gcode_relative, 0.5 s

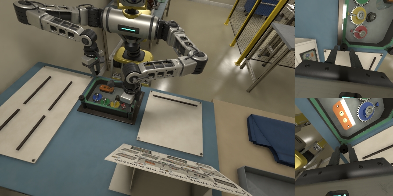R 285 -142 106, 0 0 -100, 93 -37 0, 25. L 472 105 114, 0 0 -100, -98 19 0, 37. Base. Camera 873 196 692, -63 -3 -77, -17 98 11

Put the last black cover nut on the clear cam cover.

T1 G91 G1 X-0.7 Y0.3 Z-15.8 A-0.1 B-0.5 C6.1 S17.2
